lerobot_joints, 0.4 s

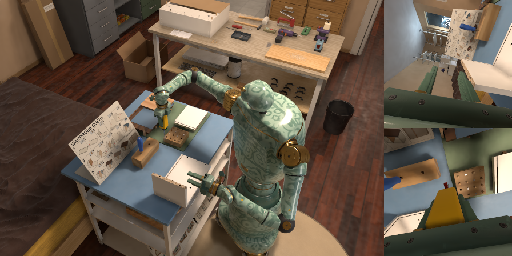R joints 107 84 -89 109 -128 120 45, 417 -454 219, 0 -1 -100, -87 -49 0, 42. L joints 40 34 -47 119 58 -22 88, 506 -7 239, 50 -86 2, 3 0 -100, 44. Torso joints 270. Base. Camera 1042 882 1562, -38 -62 -69, -85 52 0
{"right_j1.pos": 106.8, "right_j2.pos": 84.0, "right_j3.pos": -89.0, "right_j4.pos": 109.4, "right_j5.pos": -128.2, "right_j6.pos": 119.7, "right_j7.pos": 45.2, "right_grip.pos": 38, "left_j1.pos": 39.8, "left_j2.pos": 33.6, "left_j3.pos": -46.6, "left_j4.pos": 118.8, "left_j5.pos": 58.4, "left_j6.pos": -21.9, "left_j7.pos": 88.4, "left_grip.pos": 40, "t1.pos": 270.2, "forward.pos": 0.0, "left.pos": 0.0, "turn_left.pos": 0.0}

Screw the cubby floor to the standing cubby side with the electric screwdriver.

{"right_j1.pos": 107.1, "right_j2.pos": 84.5, "right_j3.pos": -88.8, "right_j4.pos": 110.0, "right_j5.pos": -128.3, "right_j6.pos": 120.0, "right_j7.pos": 45.1, "right_grip.pos": 1, "left_j1.pos": 39.3, "left_j2.pos": 33.5, "left_j3.pos": -46.2, "left_j4.pos": 119.5, "left_j5.pos": 57.9, "left_j6.pos": -22.3, "left_j7.pos": 88.7, "left_grip.pos": 40, "t1.pos": 270.4, "forward.pos": -30.2, "left.pos": -1.7, "turn_left.pos": 0.2}
